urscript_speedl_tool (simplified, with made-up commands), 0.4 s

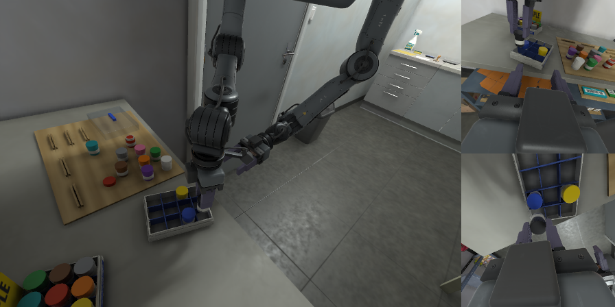R -7 431 342, 0 100 0, -38 0 92, 32. L 70 448 497, -74 21 -64, -66 0 75, 60. Base. Camera 527, 9 63 77, 99 -14 0

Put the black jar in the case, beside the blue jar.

right: speedl(in_tool([-0.003, -0.003, 0.070, 0.00, 0.00, 0.00]), a=5)
right: rq_move(254)
left: speedl(in_tool([0.000, 0.000, 0.000, 0.00, 0.00, 0.00]), a=5)
left: rq_move(93)
set_base([0.000, 0.000, 0.000])
